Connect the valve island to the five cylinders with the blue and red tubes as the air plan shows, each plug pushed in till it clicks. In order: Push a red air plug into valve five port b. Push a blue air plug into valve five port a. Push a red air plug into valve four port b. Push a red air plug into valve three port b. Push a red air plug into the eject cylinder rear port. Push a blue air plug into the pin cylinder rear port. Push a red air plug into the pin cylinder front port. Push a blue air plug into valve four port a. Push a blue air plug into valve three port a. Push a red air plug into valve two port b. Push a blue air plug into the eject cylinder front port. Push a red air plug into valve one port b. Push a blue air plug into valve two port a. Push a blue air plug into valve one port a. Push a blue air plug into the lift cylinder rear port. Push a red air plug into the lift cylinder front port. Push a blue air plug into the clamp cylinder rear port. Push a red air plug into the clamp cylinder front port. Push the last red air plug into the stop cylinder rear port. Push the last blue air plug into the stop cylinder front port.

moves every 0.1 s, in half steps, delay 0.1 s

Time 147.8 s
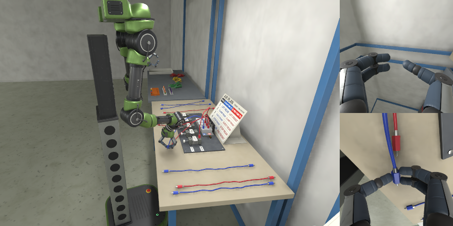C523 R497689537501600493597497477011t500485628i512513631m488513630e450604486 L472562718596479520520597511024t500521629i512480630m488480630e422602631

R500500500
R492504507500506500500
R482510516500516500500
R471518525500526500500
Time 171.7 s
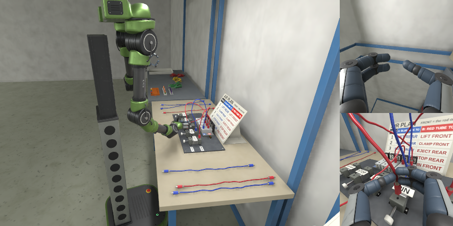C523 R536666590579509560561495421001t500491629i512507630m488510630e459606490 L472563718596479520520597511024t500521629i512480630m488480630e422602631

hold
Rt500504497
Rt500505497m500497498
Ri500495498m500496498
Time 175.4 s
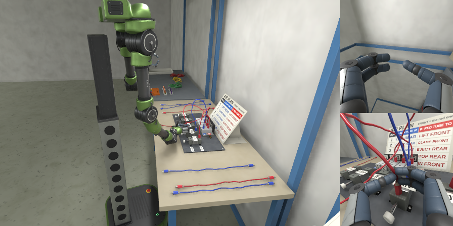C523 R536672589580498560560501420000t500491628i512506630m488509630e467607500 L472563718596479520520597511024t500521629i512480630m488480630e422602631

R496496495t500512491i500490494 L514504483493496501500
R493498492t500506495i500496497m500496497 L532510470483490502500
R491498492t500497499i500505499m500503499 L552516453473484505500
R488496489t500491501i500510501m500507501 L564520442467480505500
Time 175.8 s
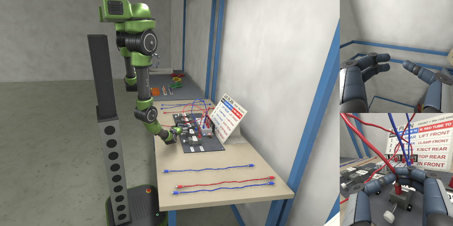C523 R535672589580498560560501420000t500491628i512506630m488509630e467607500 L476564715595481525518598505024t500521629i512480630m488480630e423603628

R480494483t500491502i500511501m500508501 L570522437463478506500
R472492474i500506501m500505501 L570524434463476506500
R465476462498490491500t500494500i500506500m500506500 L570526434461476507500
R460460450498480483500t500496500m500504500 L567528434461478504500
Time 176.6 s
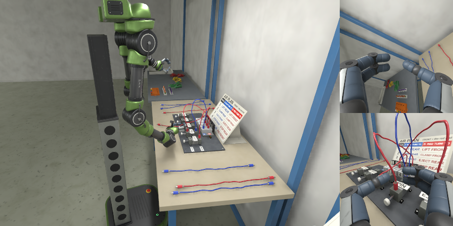C523 R524661576567488573572489432024t500479630i512520630m488520631e453605487 L501574694584507554516592464024t500521629i512480630m488480630e427606606

R481448432487472466500 L557532438460478506500
R498456428483474465500 L557532438461478504500
R518468416481480463500 L557530435461478504500
R533474406479484463500 L555528432460478506500
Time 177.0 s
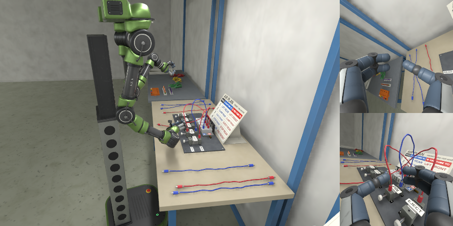C523 R521652564550484585578467447024t500479630i512520630m488520631e440603492 L511581683575524562520581445024t500521629i512480630m488480630e426607603

R543476394476492463500 L552526429460478506500
R550474386473498463500 L551526427460478506500
R555466384471506467500 L550524423461478504500
R559458388470512468500 L548522421461478504500
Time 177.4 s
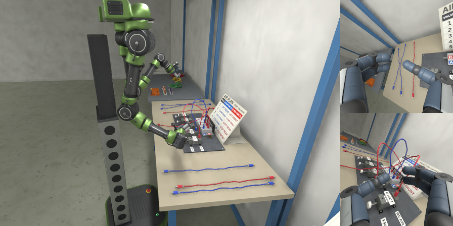C523 R528648545543487589571443458024t500479630i512520630m488520631e442603503 L521586671564542564527566430024t500521629i512480630m488480630e429606604

R562448391470516468500 L548518421460478506500
R563444396471516469500 L550518420460478506500
R564440397471518469500 L550518420460476506500
R566438399471518469500 L551518419461476504500
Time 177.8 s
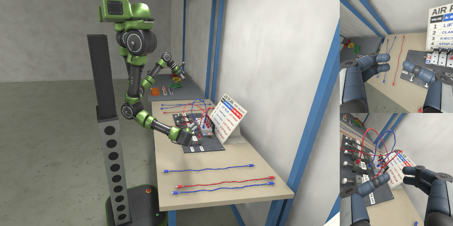C523 R539639526549496587555424465024t500479630i512520630m488520631e447604509 L530590656553559561536549421024t500521629i512480630m488480630e435606607

R563436398470518471500 L551518419461476504500
R559436397471518472500 L551516419461478504500
R554434398471518472500 L553516420460478506500
R552434397471516475500 L553516423460476506500
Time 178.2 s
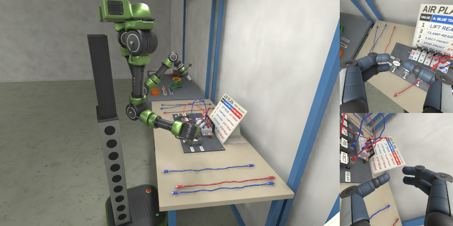C523 R550629507558503581537410476024t500479630i512520630m488520631e453605508 L539594642543574552547531417024t500521629i512480630m488480630e444604608

R549432397471516475500 L553516423460476506500
R546430397469514476500 L552516426461476504500
R542428395469514476500 L549514431464478504500
R539428395468514478500 L543512439469482503500
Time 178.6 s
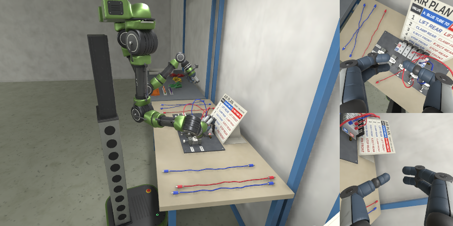C523 R560617488566508574522403491024t500479630i512520630m488520631e462606503 L549598628533586539559514420024t500521629i512480630m488480630e454602607

R537428396468514478500 L533510453476486502500
R537428396469512479500 L522506465483490502500
R536426398469512479500 L511502482490494501500
R535426396469512479500 L502500493
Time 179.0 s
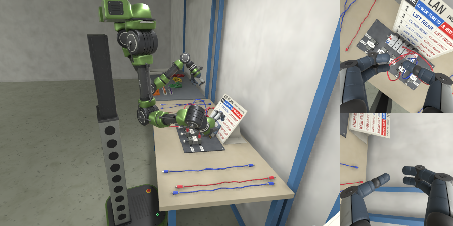C523 R567604469573513567509401510024t500479630i512520630m488520631e470606495 L555600619528592529566504425024t500521629i512480630m488480630e460600607

R533424398468512478500
R533426398469512479500
R530432406470512481500
R526440417474510482500
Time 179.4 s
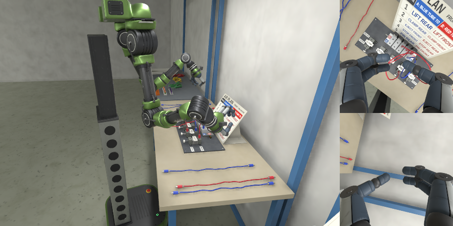C523 R574591450579515559497404529024t500479630i512520630m488520631e479604484 L556600618527592528566503425024t500521629i512480630m488480630e460600606

R519452436478508487500
R513464454484506490500
R506478476
hold
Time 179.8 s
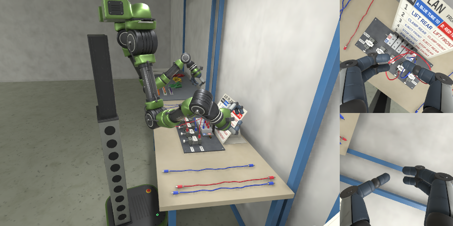C523 R578583438583516553492409541024t500479630i512520630m488520631e484602476 L556600618527592528566503425024t500521629i512480630m488480630e460600607

hold
R496498501
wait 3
L497500503
R494496505 L497500505
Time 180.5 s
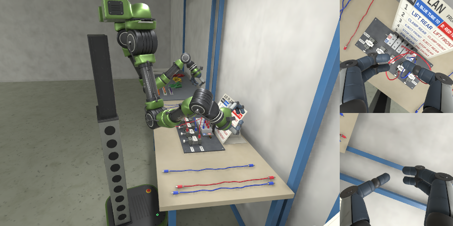C523 R578583438583516553492409542024t500479630i512520630m488520631e485602475 L556600618527592528566503425024t500521629i512480630m488480630e460600607

hold
hold
hold
hold
B500500499
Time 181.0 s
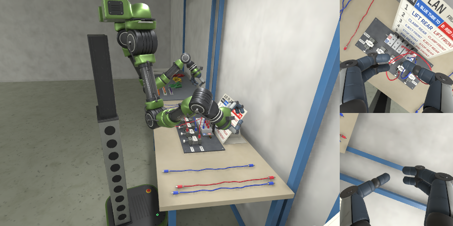C523 R578583438583516553492409542024t500479630i512520630m488520631e485602475 L556600619527592528566503425024t500521629i512480630m488480630e460600607

B498502493
B494506484
L494498502 B491509475
B489512466
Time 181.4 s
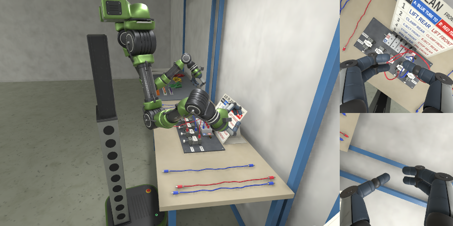C523 R573583434585517550493409542024t500479630i512520630m488520631e482602474 L557600615528592527563503423024t500521629i512480630m488480630e460600607

B486515457
B483519449
B481521442
B479523436
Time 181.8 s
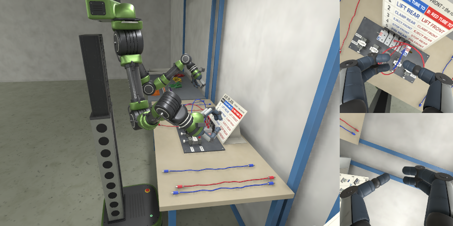C523 R547583419591516538499409542024t500479630i512520630m488520631e464602472 L556600601532592523552503415024t500521629i512480630m488480630e460600606

B477525431
B476527427
B476528423
B475529421
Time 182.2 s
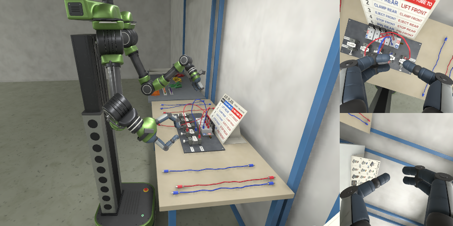C523 R504583404597516517508409542024t500479630i512520630m488520631e436602473 L553600580536592516532503405024t500521629i512480630m488480630e460600605

B474530420
B474530420
B475529421
B476528423
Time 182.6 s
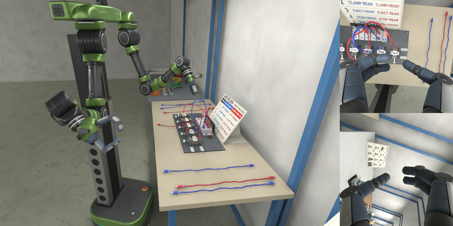C523 R453583398598516493518409538024t500479630i512520630m488520631e404602482 L543600557539592506508503400024t500521629i512480630m488480630e459600604

B477526426
B478525431
B479523437
B481520443
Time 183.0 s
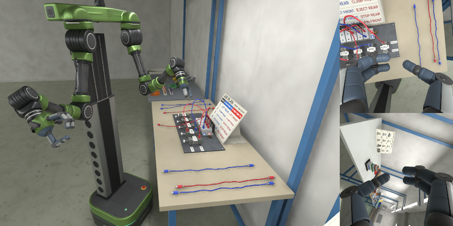C523 R408583403594516472526409534024t500479630i512520630m488520631e377602496 L530600538539592498486503401024t500521629i512480630m488480630e458600602

B484518450
B486515458
B489512467
B492508476
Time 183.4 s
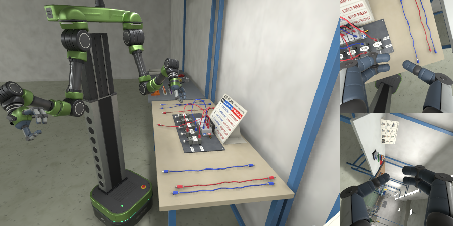C523 R379582412589516458530409530024t500479630i512520630m488520631e361602509 L519600528538592492472503404024t500521629i512480630m488480630e457600602

B495505485
B498502493
hold
hold
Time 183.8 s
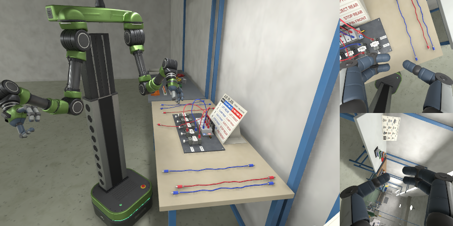C523 R371582415588516455532409528024t500479630i512520630m488520631e356602514 L516600526538592490468503405024t500521629i512480630m488480630e457600602

hold
hold
hold
R500500506 L500500506
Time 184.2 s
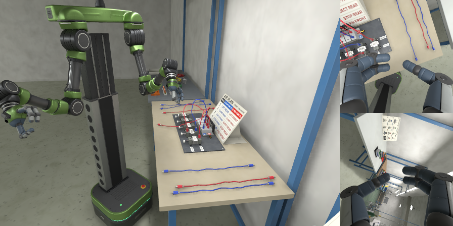C523 R371583415588516455532409528024t500479630i512520630m488520631e356602514 L516600525538592490468503405024t500521629i512480630m488480630e457600602

R500508503e502510499 L500510503e502510499
R501522502e500524497 L500524503e502524499
R500536503e500540497 L500538503e502538499
R500548503e500548500 L500548503e500548500
